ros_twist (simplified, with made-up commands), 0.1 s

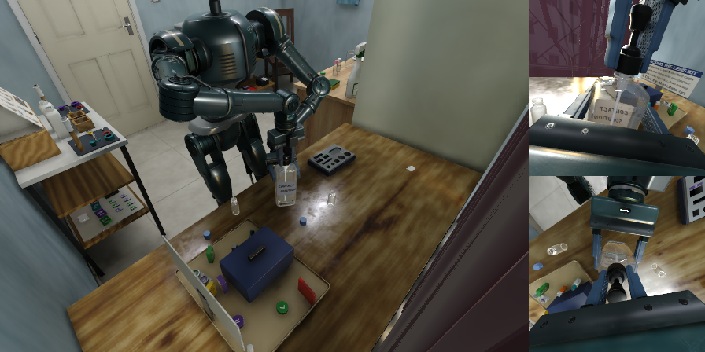R 412 -107 201, 0 0 -100, 33 94 0, 31. L 419 -114 137, 76 -65 1, -65 -76 0, 75. Base. Camera 854 -678 744, -53 55 -65, 75 66 -5

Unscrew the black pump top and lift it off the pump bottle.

right_twist: {linear: {x: 0.006, y: -0.004, z: 0.010}, angular: {x: -0.08, y: 0.05, z: 2.06}}
right_gripper: {position: 0.026}
left_twist: {linear: {x: 0.000, y: 0.000, z: 0.000}, angular: {x: 0.00, y: 0.00, z: 0.00}}
left_gripper: {position: 0.070}
cmd_vel: {linear: {x: 0.000, y: 0.000}, angular: {z: 0.00}}
